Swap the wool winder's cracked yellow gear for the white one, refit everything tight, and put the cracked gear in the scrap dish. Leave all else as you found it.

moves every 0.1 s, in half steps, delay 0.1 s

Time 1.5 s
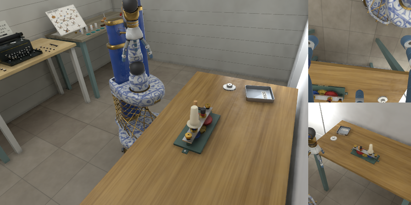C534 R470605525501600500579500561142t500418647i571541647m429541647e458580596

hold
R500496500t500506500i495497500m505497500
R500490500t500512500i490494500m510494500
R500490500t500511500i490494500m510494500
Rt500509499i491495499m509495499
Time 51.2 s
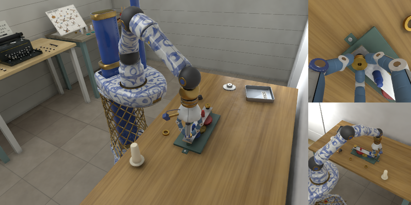C534 R524645410500600500511500599021t500481646i517509646m485510645e476547465

R499500498500386500500t500509496i490492494m509494495
R499500498500408500500t500503499i497497499m503498499e461520477
R500500500500438500500t500499500i501500500m499500500e437540459
R501498497499488498500t500498500i501500500m499501500e447538464
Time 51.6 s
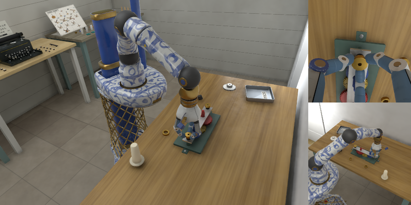C534 R524645410500600500432500574023t500481646i517510647m484510646e466552458

R501498497499538498500t500498500i502500500m499501500
R500498500500580500500t500497500i502500500m499501500
R500498500502606499500t500497500i503501500m498500499
R500492500502616499500
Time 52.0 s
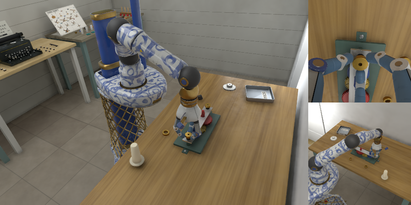C534 R524645409500600500462501592028t500478646i519511647m482512646e466552458

R501490502500616500500t500498500i502502500m498501500
R500488500500618500500m498501501
R500488500500618500500
R500490500501618502500
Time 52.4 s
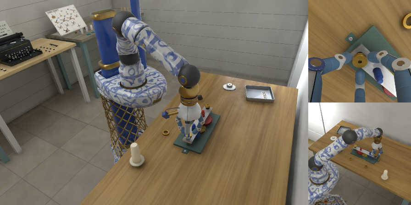C534 R524643409501600500546500589033t500475646i521512647m479513646e471548463

R500494500501616502500t500499500m499500500
R500498500500616500500
R500498500500618500500
R500500500502616499500
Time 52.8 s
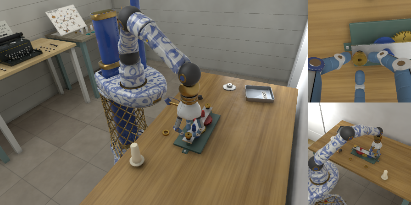C534 R524642409500600499595500532034t500475646i522513647m479513646e476546466

R500500500500616500500
R500498500500618500500
R501498502500616500500
R500500500500616500500
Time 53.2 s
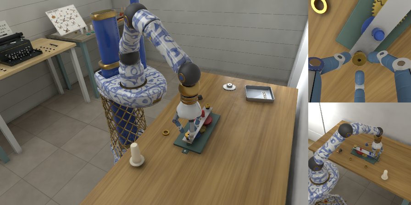C534 R524642409501600500585499448035t500474646i522513647m478513646e481545469

R500500500500616500500
R500500500500616500500
R498500501500618500500
R498500501500618500500
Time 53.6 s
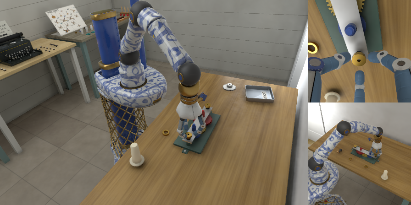C534 R524642409501600500504500400035t500474646i522513647m478513646e488544473

R500500500500616500500
R500500500500616500500
R500500500500618500500
R500500500501616502500
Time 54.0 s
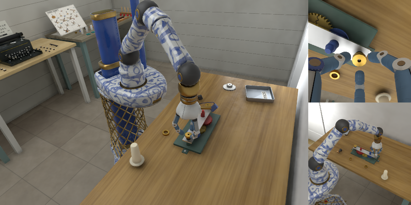C534 R524642409501600500434501425035t500474646i522513647m478513646e492544475

R500500500501616502500
R500502500500616500500
R500502500498616501500
R500506500498618501500
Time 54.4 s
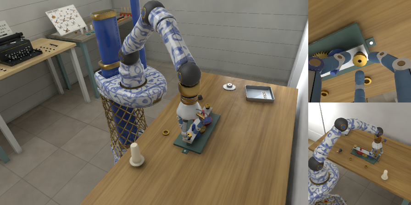C534 R524642409501600500400501502035t500474646i522513647m478513646e498546478

R501510502500618500500
R498512501500616500500e523512505
R498512501500612500500t500502500i497498500m502499500e530516509
R498510501501594502500t500504500i495497500m504498500e550528518
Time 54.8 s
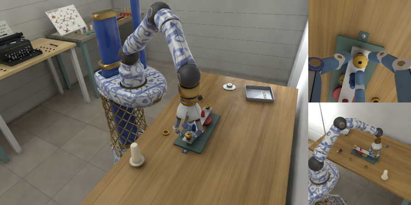C534 R524644409501600500446501584035t500474646i522513647m478513646e505549481

R500506500501568502500t500504500e576548528
R502502499500534500500t500504500m504498500e560542525
R502498499498510501500t500502499i496498498m503498499
Rt500506497i489494495m508495496
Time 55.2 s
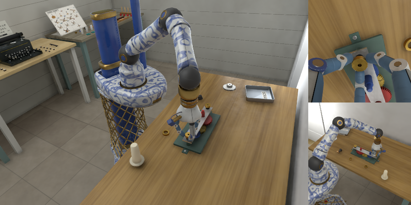C534 R524646409501600500484500599026t500479646i518510647m482511646e515556485

R500500500500500500500t500510495i483491491m514492492
R500500500500496500500t500508497i486492493m512493494
R499498498500476500500i485492492
R501498497500450500500t500509496i484491491m513492493
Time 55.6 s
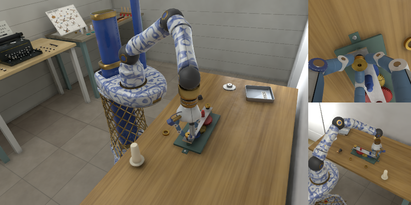C534 R524646409500600500484500599022t500481645i517509646m484510645e516556485

R502498499500418500500t500508497i486492493m512494494
R500498500500394500500t500509496i485490491m515493492
R500498500500384500500t500510495i483489490m516492491
R500498500502382499500t500511495i482489490m517491491
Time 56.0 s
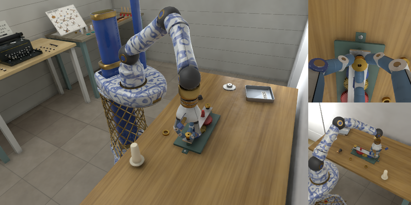C534 R524646409500600500435500576022t500482645i516510646m483509646e512553484

R500498500502384499500
R500498500499384498500m517492491
R501498502499382498500
R501498502500382500500
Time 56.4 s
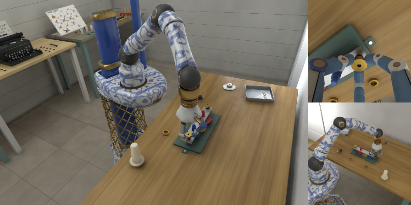C534 R524645409500600500400500499021t500482645i516509646m483509646e506549481

R500498500500382500500
R500498500502384499500
R498498501502384499500
R498500501500382500500
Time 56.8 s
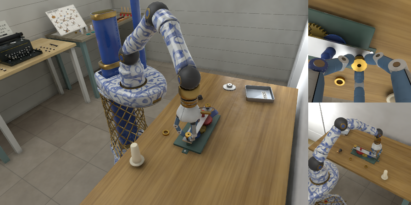C534 R524645409501600500437500422021t500482645i516509646m483509645e500547478

R498498501500382500500
R498498501500384500500
R500500500500384500500e480498490
R500498500500384500500
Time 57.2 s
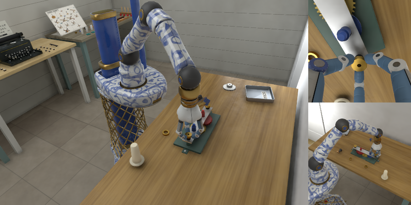C534 R524645409500600500519500402021t500482645i516509646m483509645e494545475

R499498498500384500500
R499500498500382500500m518493491
R499500498500382500500
R499498498500384500500
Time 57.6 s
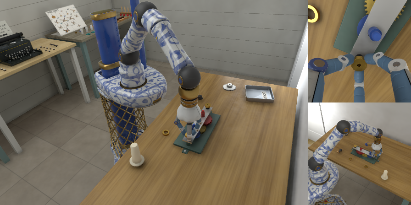C534 R524645410500600500588499452021t500481645i516509646m483509645e489545473

R499498498500384500500
R499500498500382500500
R499500498500382500500
R501498497500382500500
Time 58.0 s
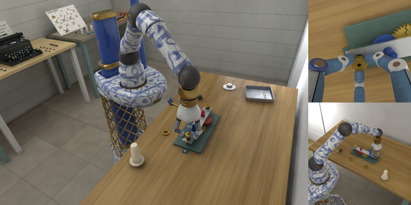C534 R524645410500600500593500536021t500482645i516509646m484509645e483545469

R501498497500384500500
R502500499500384500500
R502500499499384498500
R502498499499382498500
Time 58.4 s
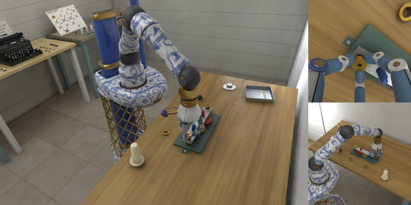C534 R524645409500600500533500595021t500482645i516509647m484510645e478547466

R502498499500382500500
R502500499500386500500t500508496i486492492m513494493
R503500501500408500500t500503499i495497498m505498498e461520475
R503500501502438499500t500499500i501500500m499500500e436540457
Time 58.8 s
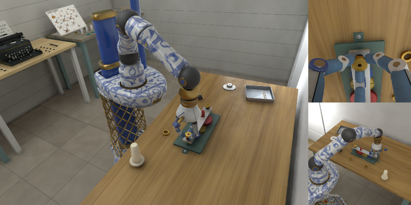C534 R524645409500600500449500586021t500482645i516509647m484510646e472549463

R502498499501488497500t500499500i501500500m499501500e447536464
R500498500499538498500t500498500i501500500m498501500
R501498502500580500500t500497500i501501500
R501496502500604500500i501502499m498500499
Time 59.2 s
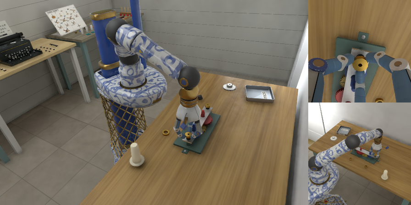C534 R524645409501600500438501579026t500480645i519510647m482512646e464554457

R500492500500614500500t500499500i501501499
R500490500502616499500t500499500i503502499m498501500
R500488500502618499500t500498501i502501500m498501501
R500488500500618500500
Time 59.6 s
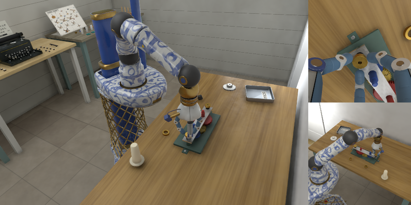C534 R524644409501600500515500599030t500478645i520511646m480512645e469550461

R500490500501618502500t500498501
R500494500501618502500i501501500
R500498500500616500500
R500498500500616500500t500499500
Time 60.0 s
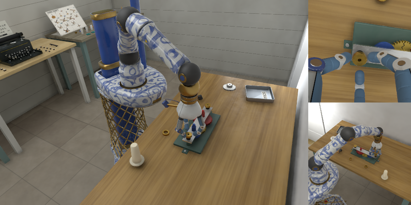C534 R524642409500600500586500551033t500476646i522512646m479512646e474546465

R498500501500616500500
R500500500500618500500
R500498500500616500500
R500498500500616500500
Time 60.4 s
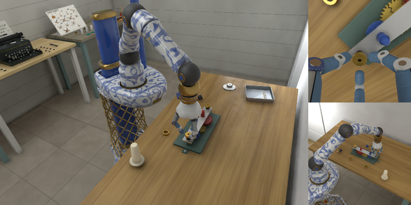C534 R524642409501600500595499468035t500475646i522513646m479512646e480544469

R500500500500616500500
R500500500500618500500
R500500500500618500500
R500500500500616500500
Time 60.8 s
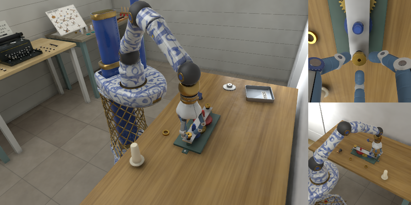C534 R524642409501600500525500403035t500475646i522513646m479512646e487544473

R500498500500616500500
R500498500500616500500
R498500501500616500500
R498500501500616500500
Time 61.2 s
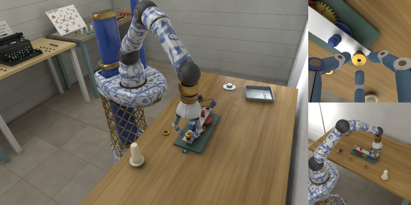C534 R524641409501600500452500412035t500475646i522513646m479512646e491544475

R500500500500618500500
R500500500500616500500
R500502500501616502500e520506510
R500504500501618502500
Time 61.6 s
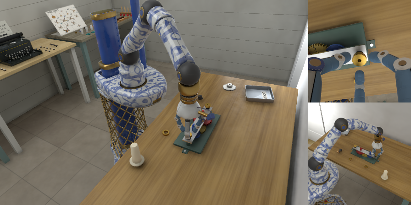C534 R524641409501600500402501480035t500475646i522513646m479512646e496545477

R500506500498618501500
R501510502498616501500
R501512502500616500500
R500510500500614500500t500503500i498499500m501499500
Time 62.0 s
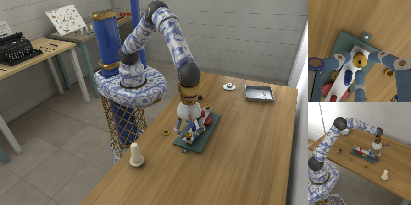C534 R524643409501600500422501563035t500475646i522513646m479512646e501547480

R498508501501594502500t500505500i496498500m503498500e552530519
R498506501501568502500e581552531
R502502499500536500500t500504500i496498500m504498500e563544526
Rt500502499i498499499m502499499
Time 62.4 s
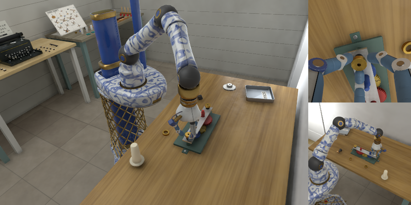C534 R524645409500600500483500599027t500479647i519511646m481511646e515555485

Rt500506498i493496497m507496497
Rt500507496i491494495m509495495
R500500500500496500500t500506497i493495496m508496496
R500498500500476500500t500506497i492495496m508495496
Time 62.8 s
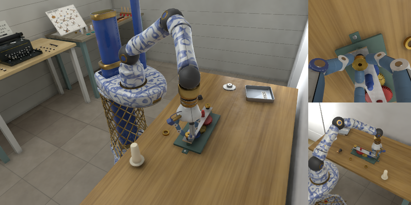C534 R524645409501600500485500599022t500481646i517510645m483509645e516556485

R500498500500450500500
R500498500500418500500i493496497
R500498500500394500500m508497497
R500498500500384500500t500507497i492495496m509496496
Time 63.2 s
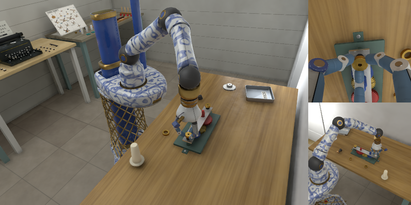C534 R524645409501600500452500588022t500481645i517510645m483509645e513554484

R500498500500384500500t500508497i491494496m510495495
R498498501500384500500i490494495m512494494
R498498501499382498500
R498498501501382497500
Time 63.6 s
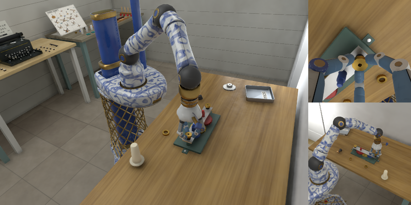C534 R524645409500600500402500520022t500481646i516510645m483509645e508550482

R500498500500384500500
R500498500500382500500
R500498500500382500500
R499498498500384500500
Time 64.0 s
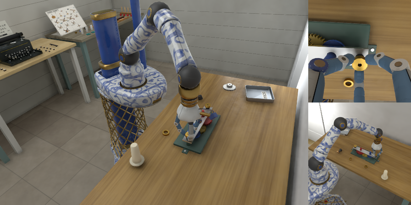C534 R524645409500600500422500438022t500481646i516510645m483509645e501547479

R499498498500384500500e479494488
R499500498502384499500
R500500500502382499500
R500498500500382500500t500509496i491495496m512496495
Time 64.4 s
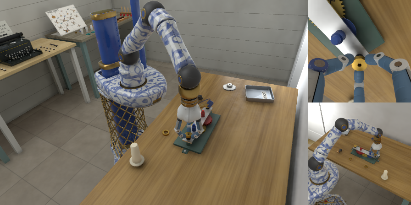C534 R524645409500600500497500400022t500481646i516509645m483508645e496546476

R499498498500382500500
R499498498500384500500
R499500498500384500500
R500500500500384500500
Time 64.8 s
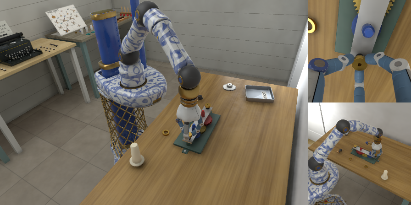C534 R524645409500600500575500434022t500481646i517509645m484509645e491545473

R502500499502382499500
R502500499502382499500
R502498499500384500500
R502500499499384498500
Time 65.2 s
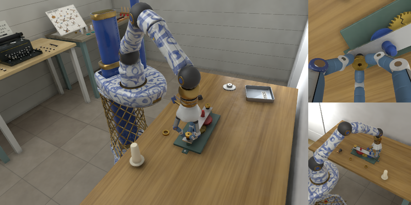C534 R524645409500600500599500515022t500481646i517509645m484509645e485545470

R500500500499382498500
R500500500500382500500i489496495m510494495
R500500500500384500500
R500500500500384500500
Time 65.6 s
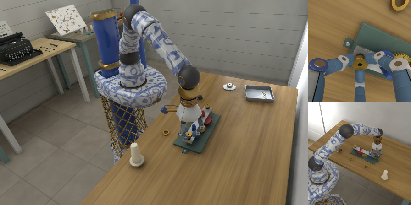C534 R524645409501600500552500586022t500481646i517509646m484510645e479546467

R501498502500382500500
R501498502500382500500
R500500500500388500500
R500502500500408500500e461522475
